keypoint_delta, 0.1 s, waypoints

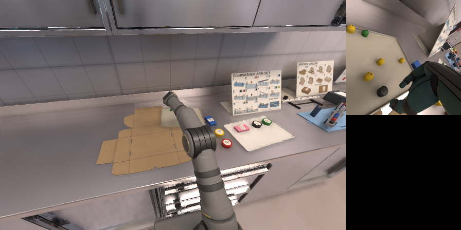R 72 510 624, 1 100 1, 85 -1 53, 15, tips 12 20 104, 13 59 105, 5 37 62. Base. Camera 565, 0 61 80, 100 0 0

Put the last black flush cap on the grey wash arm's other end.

R498519512500501500500501500t500500500i500500500m500500500 B500500500
